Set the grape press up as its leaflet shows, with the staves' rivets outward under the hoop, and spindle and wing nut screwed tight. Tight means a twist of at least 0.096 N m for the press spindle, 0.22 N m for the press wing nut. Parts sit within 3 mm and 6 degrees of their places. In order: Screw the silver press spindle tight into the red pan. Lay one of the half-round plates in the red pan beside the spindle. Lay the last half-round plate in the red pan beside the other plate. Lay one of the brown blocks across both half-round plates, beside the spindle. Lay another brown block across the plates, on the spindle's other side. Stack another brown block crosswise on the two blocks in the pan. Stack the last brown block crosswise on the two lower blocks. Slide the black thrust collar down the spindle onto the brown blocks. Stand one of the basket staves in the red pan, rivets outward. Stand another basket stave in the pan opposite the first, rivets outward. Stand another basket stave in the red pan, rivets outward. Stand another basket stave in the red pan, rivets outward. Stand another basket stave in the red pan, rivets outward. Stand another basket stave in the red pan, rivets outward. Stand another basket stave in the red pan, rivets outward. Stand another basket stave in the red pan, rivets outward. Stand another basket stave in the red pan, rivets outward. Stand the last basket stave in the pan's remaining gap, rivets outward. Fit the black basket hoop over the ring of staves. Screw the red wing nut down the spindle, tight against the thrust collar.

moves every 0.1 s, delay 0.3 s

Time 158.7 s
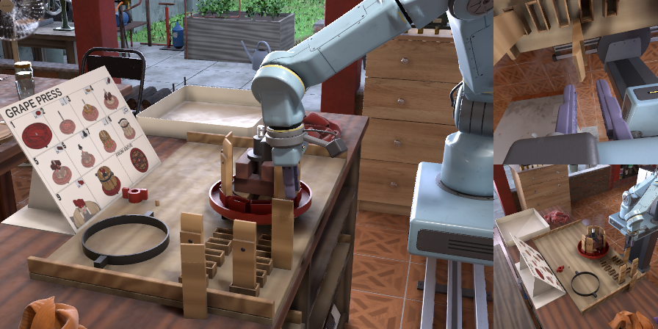C522 R519614492510599496528501596023e584522488

R497517501
R498512501
R500506502
hold
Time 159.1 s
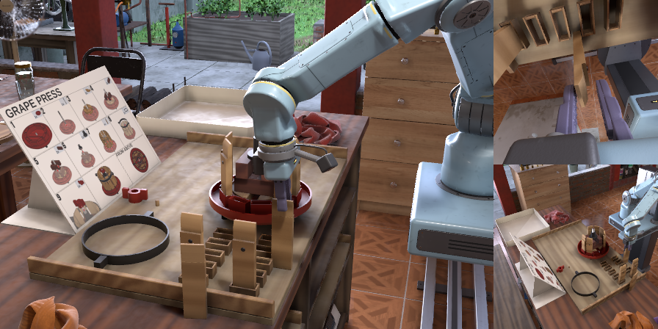C522 R516622493510599497529500596023e579527486

R501500501
R500500501500500500477
hold
R500500500
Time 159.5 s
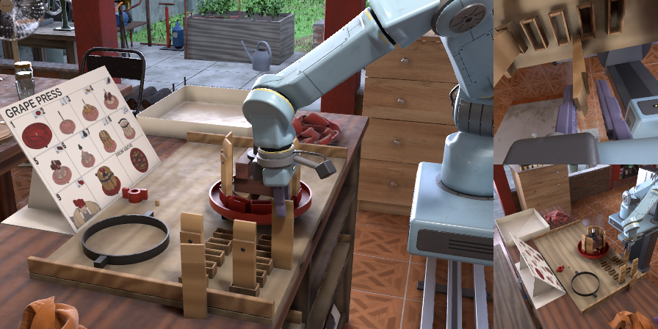C522 R515624494510599497529500596023e578528486

hold
hold
hold
hold
